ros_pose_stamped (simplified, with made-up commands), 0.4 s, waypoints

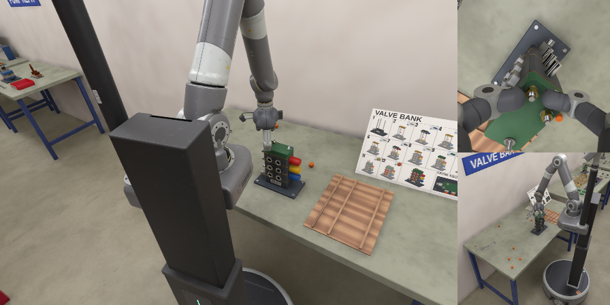R 422 -49 207, 0 0 -100, 93 37 0, 16, tips 0 -21 158, 30 121 160, 0 19 160, -30 116 164. Base. Camera -457 -360 860, 71 40 -59, 41 -90 -12
pose: {position: {x: 0.4219, y: -0.0493, z: 0.2073}, orientation: {x: -0.563, y: -0.826, z: 0.000, w: 0.002}}
gripper: {position: 0.0164}
thumb: {thumb_x: 0.0000, thumb_y: -0.0211, thumb_z: 0.1578}
index: {index_x: 0.0303, index_y: 0.1211, index_z: 0.1601}
middle: {middle_x: 0.0000, middle_y: 0.0186, middle_z: 0.1601}
ring: {ring_x: -0.0303, ring_y: 0.1165, ring_z: 0.1641}
base: {forward: 0.0000, left: 0.0000, turn_left: 0.000}

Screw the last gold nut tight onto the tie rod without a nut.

pose: {position: {x: 0.4222, y: -0.0494, z: 0.2313}, orientation: {x: -0.563, y: -0.826, z: 0.000, w: 0.002}}
thumb: {thumb_x: 0.0000, thumb_y: -0.0214, thumb_z: 0.1579}
index: {index_x: 0.0303, index_y: 0.1245, index_z: 0.1571}
middle: {middle_x: 0.0000, middle_y: 0.0187, middle_z: 0.1600}
ring: {ring_x: -0.0303, ring_y: 0.1244, ring_z: 0.1568}
